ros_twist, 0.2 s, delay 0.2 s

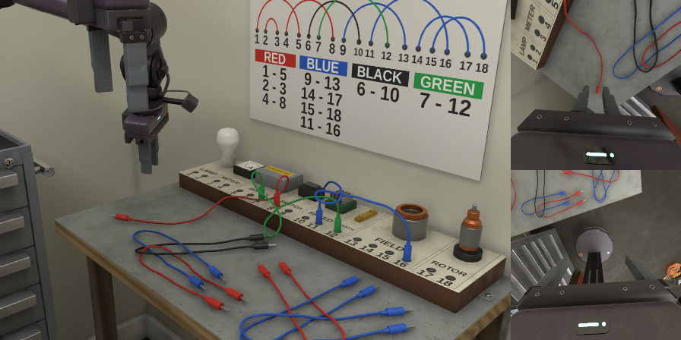R 303 -52 379, 0 0 -100, 0 -100 0, 110. L 478 341 141, 7 21 -98, -69 -70 -20, 25. Base. Camera 106 -675 512, 49 80 -34, 85 -52 0

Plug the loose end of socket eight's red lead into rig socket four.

right_twist: {linear: {x: 0.000, y: 0.000, z: 0.000}, angular: {x: 0.00, y: 0.00, z: 0.00}}
right_gripper: {position: 0.110}
left_twist: {linear: {x: -0.060, y: 0.086, z: -0.161}, angular: {x: 0.14, y: 0.51, z: -0.19}}
left_gripper: {position: 0.025}
cmd_vel: {linear: {x: 0.000, y: 0.000}, angular: {z: 0.00}}
